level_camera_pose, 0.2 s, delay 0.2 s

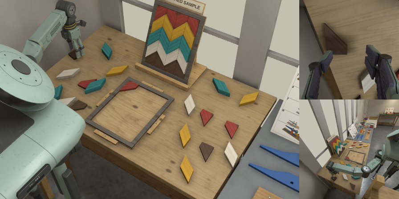R -413 1267 1486, 1 100 -1, 68 -1 -74, 69. Base. Camera 2177, -3 74 67, 100 3 0
R397817622501600499568499426069 B500500500

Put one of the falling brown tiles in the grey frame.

R390821626500600500566500425069
